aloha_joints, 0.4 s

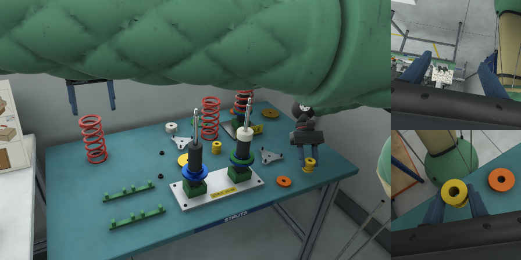R joints 56 36 -95 101 -77 80 -105, 498 -54 65, -68 18 -71, 26 97 0, 36. L joints 115 77 -130 99 108 -115 20, 542 643 387, -71 0 -70, 0 -100 0, 80. Torso joints 815. Camera -136 605 744, 79 -27 -55, -31 -95 2
[2.000, 1.343, -2.276, 1.723, 1.882, -2.015, 0.357, 0.72, 0.986, 0.626, -1.656, 1.758, -1.349, 1.394, -1.838, 0.33, 0.815]

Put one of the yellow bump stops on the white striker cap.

[2.000, 1.343, -2.276, 1.722, 1.882, -2.014, 0.356, 0.72, 1.073, 0.588, -1.612, 1.832, -1.271, 1.440, -1.714, 0.24, 0.815]
